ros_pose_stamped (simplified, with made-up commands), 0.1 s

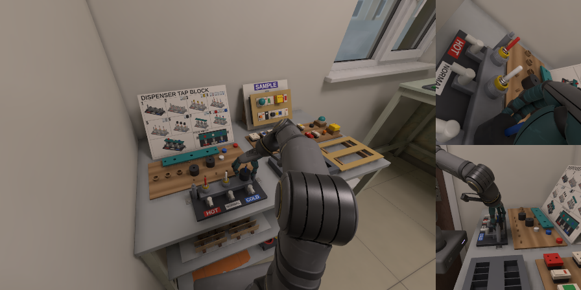R 420 -42 72, 0 0 -100, 29 96 0, 43, tips 13 11 104, 17 67 105, 4 67 105. Camera 24 142 539, 77 -15 -62, -20 -98 0
pose: {position: {x: 0.4196, y: -0.0416, z: 0.0724}, orientation: {x: 0.148, y: 0.989, z: 0.002, w: 0.000}}
gripper: {position: 0.0430}
thumb: {thumb_x: 0.0125, thumb_y: 0.0114, thumb_z: 0.1044}
index: {index_x: 0.0174, index_y: 0.0671, index_z: 0.1053}
middle: {middle_x: 0.0037, middle_y: 0.0668, middle_z: 0.1052}

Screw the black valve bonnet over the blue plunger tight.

pose: {position: {x: 0.4193, y: -0.0413, z: 0.0733}, orientation: {x: 0.179, y: 0.984, z: 0.002, w: 0.001}}
gripper: {position: 0.0333}
thumb: {thumb_x: 0.0125, thumb_y: 0.0159, thumb_z: 0.1044}
index: {index_x: 0.0175, index_y: 0.0626, index_z: 0.1053}
middle: {middle_x: 0.0037, middle_y: 0.0624, middle_z: 0.1052}
